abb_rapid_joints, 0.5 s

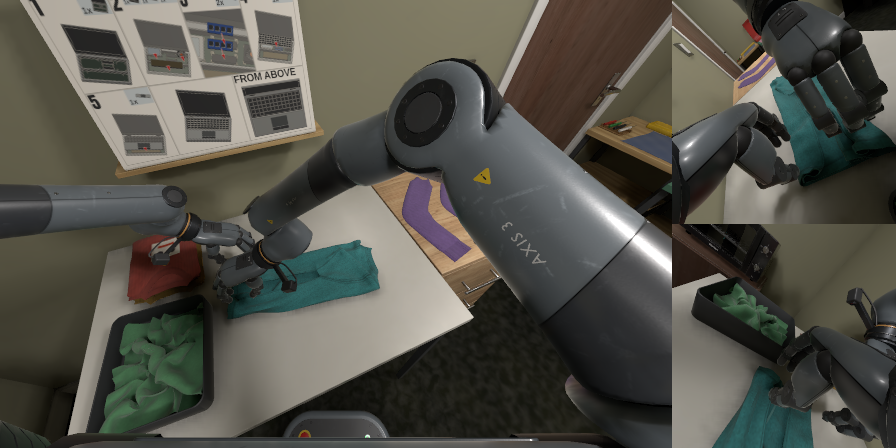R joints 113 5 -122 79 -141 -21 -109, 397 226 81, -3 19 -98, -18 96 20, 36, tips 17 20 124, 26 73 125, 6 73 125, -15 73 121. L joints 83 83 -110 107 140 -30 -71, 501 267 77, 1 -3 -100, -32 95 -3, 38, tips 17 -20 123, 26 -73 125, 6 -74 125, -15 -74 121. Torso joints 737. Base. Head 0 49. Camera 128 1 639, 66 0 -75, 0 -100 0
T_ROB_R: MoveAbsJ [113.4,4.5,-122.4,78.5,-140.6,-20.6,-109.5], vmax, fine, tool0;
T_ROB_R: g_MoveTo 36.2;
T_ROB_R: Set_thumb [16.8,20.2,123.7];
T_ROB_R: Set_index [25.9,73.2,125.0];
T_ROB_R: Set_middle [5.6,72.8,124.7];
T_ROB_R: Set_ring [-14.9,73.0,120.7];
T_ROB_L: MoveAbsJ [83.4,83.4,-109.8,106.8,140.5,-30.1,-71.0], vmax, fine, tool0;
T_ROB_L: g_MoveTo 37.7;
T_ROB_L: Set_thumb [16.9,-19.5,123.4];
T_ROB_L: Set_index [25.9,-73.2,125.2];
T_ROB_L: Set_middle [5.6,-74.2,124.9];
T_ROB_L: Set_ring [-15.0,-74.1,120.9];
Set_torso [737.0];
Set_base [0.0,0.0,0.0];
Set_head [0.0,48.7];

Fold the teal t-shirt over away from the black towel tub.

T_ROB_R: MoveAbsJ [111.5,0.8,-122.6,72.9,-142.6,-23.8,-108.7], vmax, fine, tool0;
T_ROB_R: g_MoveTo 36.6;
T_ROB_R: Set_thumb [16.7,19.7,123.7];
T_ROB_R: Set_index [25.5,73.1,125.0];
T_ROB_R: Set_middle [5.6,72.7,124.7];
T_ROB_R: Set_ring [-15.3,73.0,120.7];
T_ROB_L: MoveAbsJ [83.5,83.4,-109.9,106.9,140.4,-30.0,-70.9], vmax, fine, tool0;
T_ROB_L: g_MoveTo 37.8;
T_ROB_L: Set_thumb [17.0,-19.4,123.4];
T_ROB_L: Set_index [25.7,-73.5,125.2];
T_ROB_L: Set_middle [5.6,-73.6,124.9];
T_ROB_L: Set_ring [-15.3,-73.4,121.3];
